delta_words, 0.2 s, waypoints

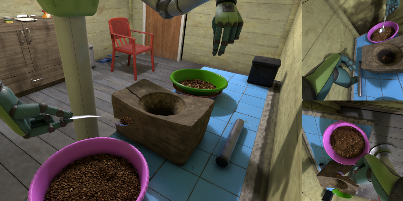R -181 250 357, 88 18 45, -17 98 -7, 0, tips 15 40 124, 17 51 125, 6 45 63, -10 43 56, -22 42 51. L 213 143 607, 1 100 0, 11 0 99, 23, tips 15 -28 125, 23 -66 126, 6 -66 125, -10 -40 66, -21 -39 59. Camera 448, 2 48 87, 100 -4 0

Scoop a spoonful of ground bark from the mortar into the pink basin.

R right 5 up 5 near 4 tipnear 6 ccw 2 tipleft 6 open 1t506523490i504477488m500500500r500500500l500500500 L right 0 open 1t500500500i500500500m500500500l500500500
